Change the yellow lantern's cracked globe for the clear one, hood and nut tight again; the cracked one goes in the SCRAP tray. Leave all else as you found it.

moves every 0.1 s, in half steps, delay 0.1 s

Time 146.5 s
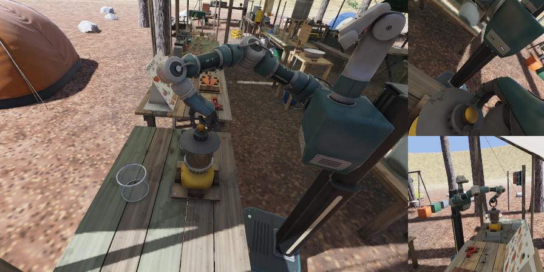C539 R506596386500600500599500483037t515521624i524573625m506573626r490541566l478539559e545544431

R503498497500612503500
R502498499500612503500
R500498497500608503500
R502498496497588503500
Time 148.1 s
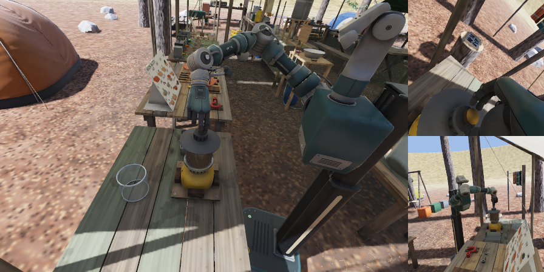C539 R505596386500600500506500400030t515524624i524569625m507568625r490541566l478539559e561535461

Ri500495500m500496500
Ri500495500m500495500
Ri500495500m500496500
Ri500495500m500495500
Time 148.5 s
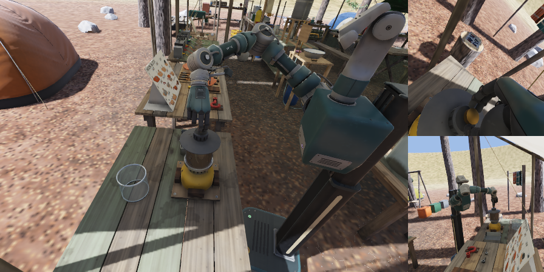C539 R505596386500600500506500400026t515522624i524563625m507563625r490541566l478539559e561535461

Rt500502500i499499499m500499499
Rt501508499i499497498m499497498r500500499l501500499
Rt501515497i498494497m499494497r500500497l501500497
R502498499500496500500t502518496i499491497m499492497
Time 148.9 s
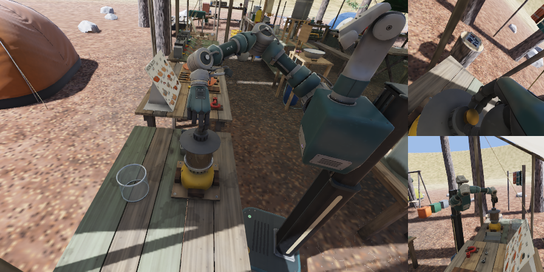C539 R505596385500600500507500400023t515524624i524561625m506561625r490541565l479539559e561535461

R503498497500476500500t501516496r500500497
R503498497500452500500t501516496i498489497m500491496r500500497l501500498
R503498497500422500500l501501498e453536451
R505500496502396499500r500500497l500501498
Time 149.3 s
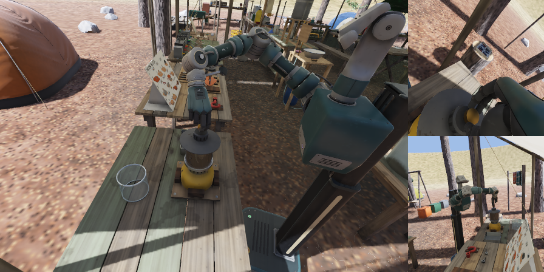C539 R506596386500600500531500405021t515526624i524561625m506561625r490541561l479539555e558539459

R503500497502384499500r500500497l500500498
R503500497500384500500l500500498
R503500497500396500500r500501497l500501498
R503500497502408499500
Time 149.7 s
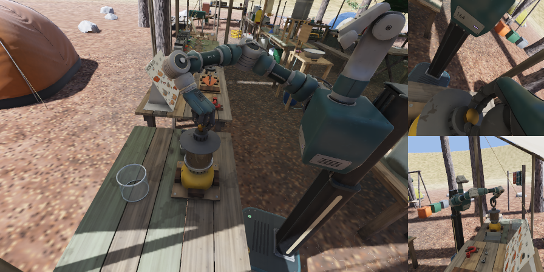C539 R506596386500600499591500459021t516525624i523561625m506560625r490541558l479540553e546546442

R503500495503410500500e496476416
R503500495503408500500e517434404
R503500497503406500500t499517496m499492497r499501499l500501499e527428409
R503500497500398500500
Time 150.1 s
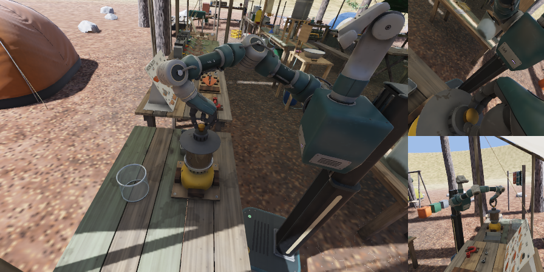C539 R506596386500600500597500525021t516525624i523561625m506560624r490542557l479541552e545541425

R502500499500390500500
R502500499500384500500e504494512
R502500496500382500500e495510542
R500500497501382502500e494516559
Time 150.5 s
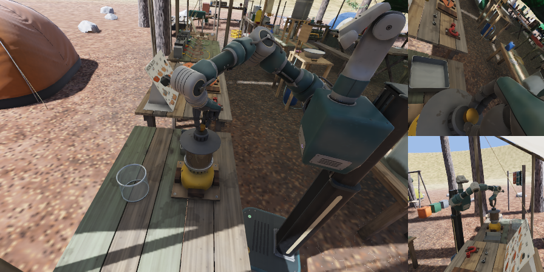C539 R506596387501600500548500587020t516525624i523561625m505560625r490542556l478542551e549534419

R500500497500382503500t497516495r500501500e500510567
R501498494498380501500e517484566
R501498494498380501500e531466570
R502498493500380503500
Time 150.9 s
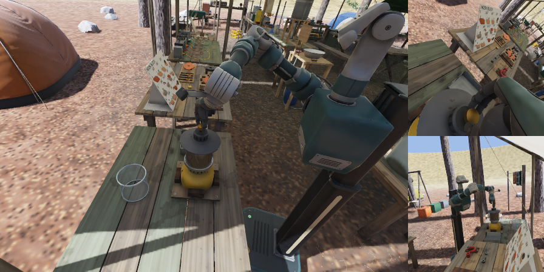C539 R505596387501600500464500593020t514526624i523561626m505561625r490543556l478542551e550535432

R503498495498380501500e525512601
R502496496500382500500
R502496496498382501500
R503496495498384501500
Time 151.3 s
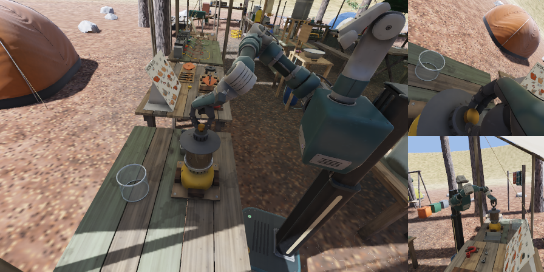C539 R505596386501600501406501533020t514526624i523561625m505561625r490543556l478542551e556535452

R505496496498388501500
R503496497498404501500
R503496497498424501500
R502496496498452501500
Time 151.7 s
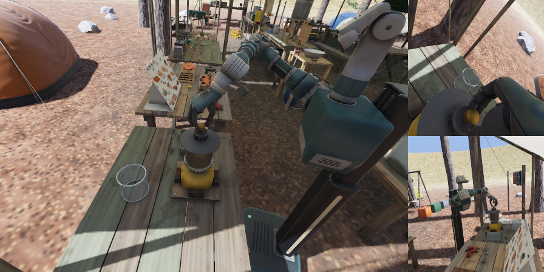C539 R505596386501600501408501460020t514526624i523561625m505561625r490543556l478542551e561545469

hold
hold
Rt500515497
R502496499498502501500t500507499i499495499m500496499
R502496499498506501500t500500499i500501500m500501500
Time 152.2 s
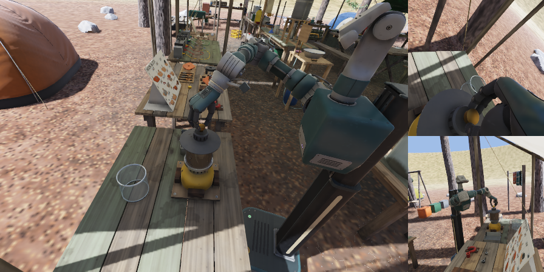C539 R505596386500600500415500447020t514525624i523561625m505561625r490543556l478542551e562549472

R502496499500516500500t500499500
R502498499500528500500t500499500i500502500m500502500
R503498497500546500500t500498500i500502500m500502500
R503498497500566500500t500497500i500503500m500503500e491456461
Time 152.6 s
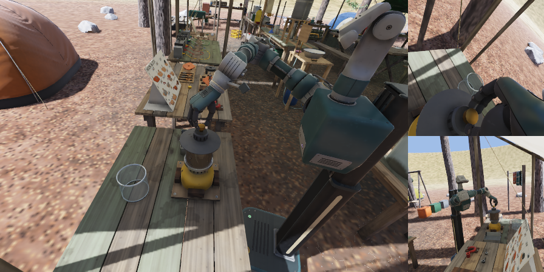C539 R505596386500600500410500457024t513523624i524563626m505562625r490543556l478542551e562547471

R505500496500588500500t501495500i500510499m500509500r500500503l500499501
R505500496500604500500t501498501i500508500r500500504l501498505
R502500496500610500500t501500501i500506500m501506500r500499504l500498504
R502502496500612500500t501502500i500501500r500498506l501498504
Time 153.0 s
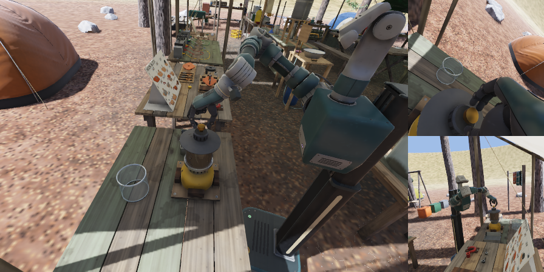C539 R505595386500600500402500517036t514520624i524571625m505570626r490543558l478541552e558538459

R503502497500612500500r500497504l500499504e474480400
R504500499502612499500r500498503l501500504e481480403
R506500498502612499500r500500502e475508415
R505500496500610500500r500500502e463544435
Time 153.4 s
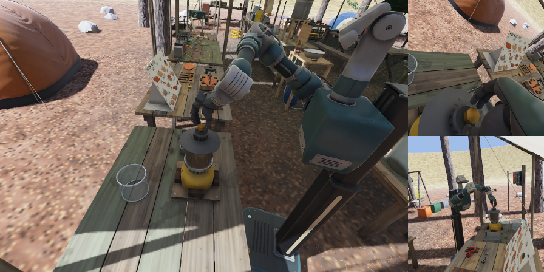C539 R505595387500600500446500584035t515522624i524572625m506572625r490540564l478539558e552532438

R503504497500610500500l500500501e477528439
R504502499502610499500e497494433
R506498498500610500500e508478434
R506500498500610500500e507488448
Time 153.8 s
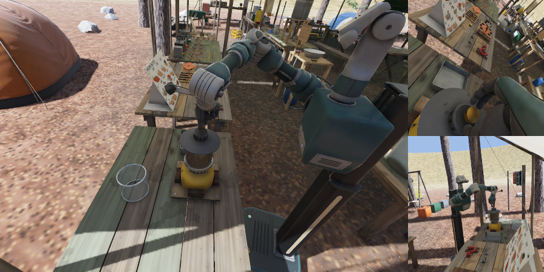C539 R506596386500600500526500597035t515522624i524572625m506572625r490540566l479539560e548536424

R503500497500610500500e501502466
R503500497498610501500
R503500497498610501500e478540543
R503498500500612500500e473558578
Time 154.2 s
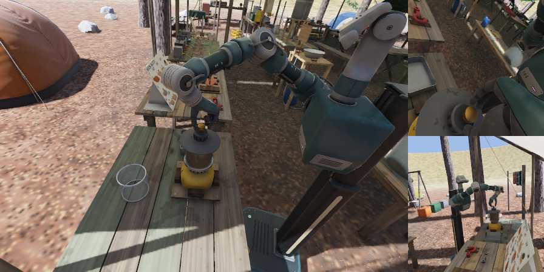C539 R506596385499600500588500547035t515522624i524572625m506572625r490540566l479539560e548535417

R501500502499612498500e481562598
R503500500498610501500e498538602
R503498497498610501500
R503496497498612501500
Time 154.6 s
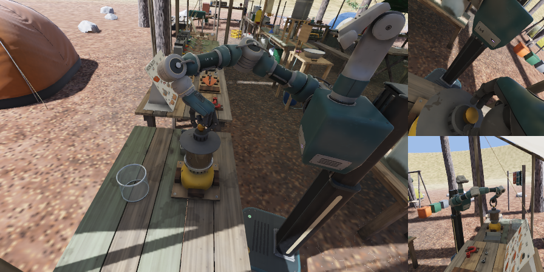C539 R506596386500600501594500467035t515522624i524572625m506572625r490540566l479539560e545545436

R502498499498612501500
R500498497500606503500
R502498496500588503500
R502498496498564501500
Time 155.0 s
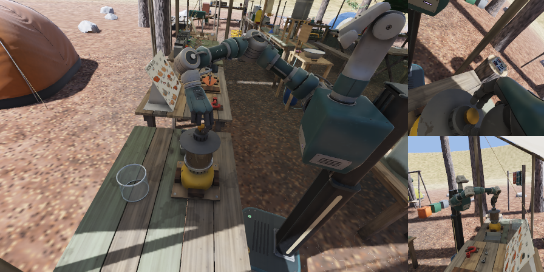C539 R505596386501600501540500409035t515522624i524572625m506572625r490540566l479539560e555539455

R502500496498534501500
hold
hold
hold
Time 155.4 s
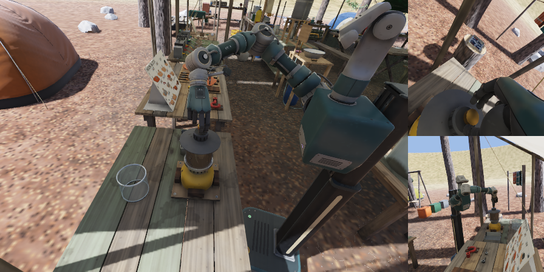C539 R506595385501600500511500401035t515522624i524572625m506572625r490540566l479539560e560535459

R503500500t500502500i500497500m500497500
R503498503t500504500i500495500m500495500
Ri500495500m500495500
Rt500504500i500495500m500494500
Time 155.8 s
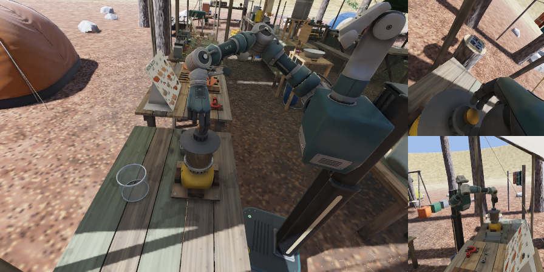C539 R506595386500600500512500401032t515523624i524570625m506570626r490540566l479539560e560535460

Rt500503500i500495500m500494500
Rt500503500i500495500m500494500
Rt500499500i500495500m500499499
R502500499500502500500t500503500i500498500m500497499
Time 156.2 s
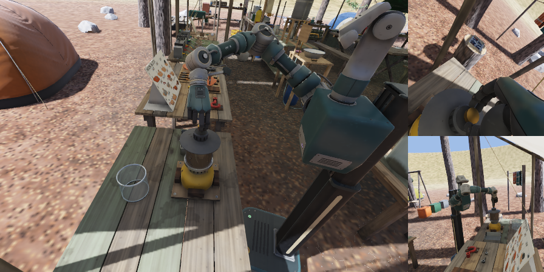C539 R506595386500600500512500401023t515526624i524564626m506564626r490540566l479539560e560535460

Rt501510498i499496499m500494498r500500498l500500498
R502500499t501517496i499493498m499491497r500500497l501500497
Rt501513497i499494498m499492497e501496494
R502500496501496502500r500500497l501501497
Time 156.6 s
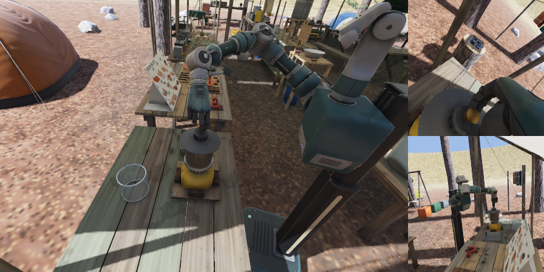C539 R506595386500600500511500401021t515527624i524563626m506564626r490540564l479539558e560535460

R502500496501476502500r500500497
R502500499500452500500m500493497l500500498
R503500497502422499500r500500497l500500498
R503500497502396499500t500513496i499494498l500500498
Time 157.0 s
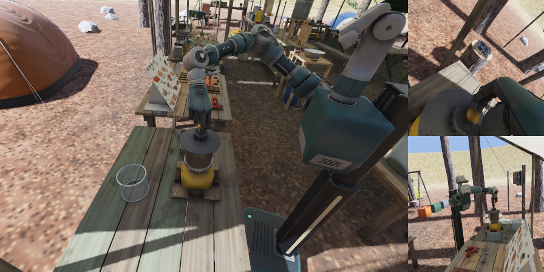C539 R506595386500600500528500404021t516527624i524563626m506563626r490540561l479540555e557537457

R503500497502386499500t500512497r500501497l500501498
R506500498500386500500t500514496i499493498l500501498
R506500498500394500500t500516496m500492497r500501498l500501498
R506500498502404499500t500518494i499492497m500491496r500501499e479510420
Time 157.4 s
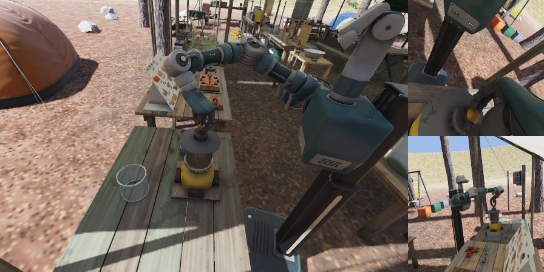C539 R506595386499600500588501453021t516527624i524563625m506563625r490541558l478541553e547546441

R506500498502408499500l500501499e500464410
R506500498503406500500m500492497r499501499e521430401
R506500498503402500500t500518495r499501499e526436415
R504500499502394499500
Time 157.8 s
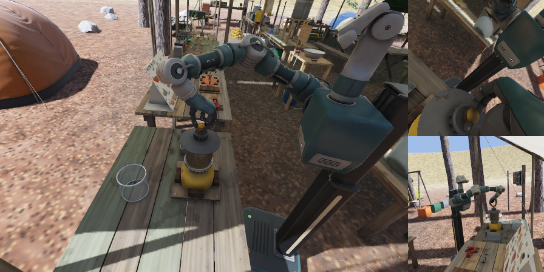C539 R506595387500600499598501522020t516527624i524562625m506562625r490542557l478542551e546539423

R504500502502388499500e509484492
R503500503500384500500e500500528
R503500500500384500500e493514552
R503498500500384503500e493518565
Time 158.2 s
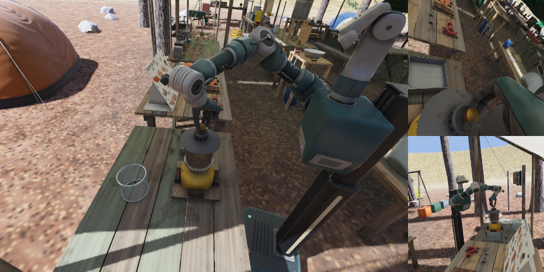C539 R506595387501600499552500586020t516527624i524562625m506562625r490542556l478542551e549534420

R502498499500382503500
R502498499500382503500e531462560
R502498499501382502500e540454565
R502498499501382502500
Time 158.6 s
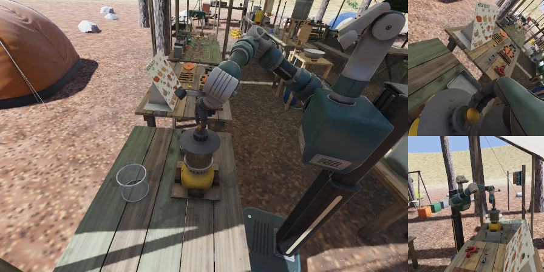C539 R505595387501600500469501595020t516527624i524562625m506563625r490542556l478542551e551533433

R500496500500382500500e524516606
R500496500498382501500
R500496500498384501500
R502496499498388501500
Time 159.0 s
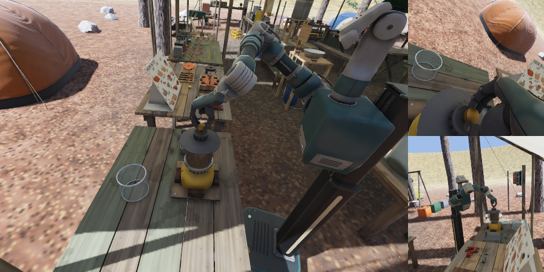C539 R505596386501600501407501538020t516527624i524562625m506563625r490542556l478542551e557533453

R502496499498392501500
R500496500498408501500
R500496500498430501500t498518495r500501500
R500496497497460503500
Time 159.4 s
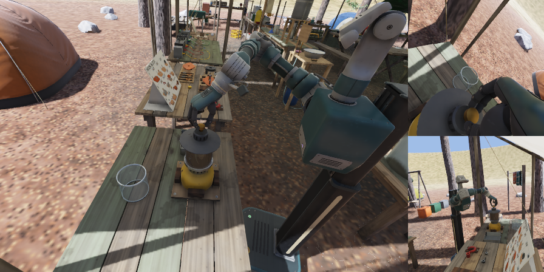C539 R505596386501600501407501463020t516527624i524562625m506563626r490542556l478542551e562544470

R500496497497484503500
hold
hold
R502496499499504498500t498515496i498494498m500493497
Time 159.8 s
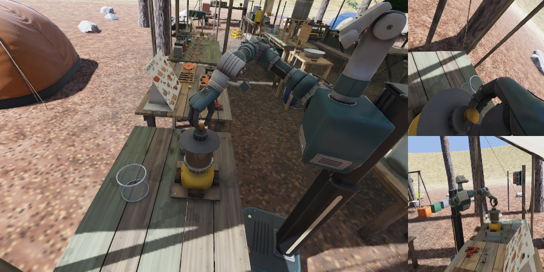C539 R505595386500600501415500447020t516527624i524562625m506563626r490543556l478542551e563548472

R502496499500508500500t499506499i499497500m500497499
R500496497498516501500t500499500i500501500m500501500e503484495
R502498499498526501500
R502498499498548501500t500499500i500502500m500502500
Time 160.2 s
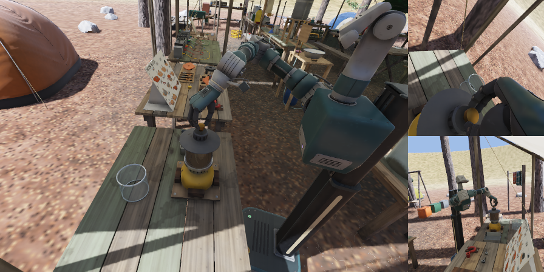C539 R505595386500600500412500452022t516526624i524563625m507563626r490543556l478542551e563546472

R503498497500568500500t500499500i500502500m500503500
R503498495500588500500t500496500i500505500m500505500
R503500495500602500500t500494500i500507500m500508500r500498504l500500503e477446418
R505500496498608501500r500499504l501498505
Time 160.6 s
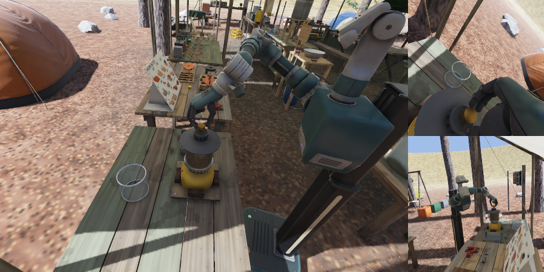C539 R505595387501600500400501497028t516523624i524566625m507566626r490543556l478542551e560539464

R506500498501610502500t499499500m500504500r500498507l501497505
R504500499500612500500t499502500l501498504
R505500496500610500500i499500500r500499505l500500502
R506502498500610500500r500500502l500500502
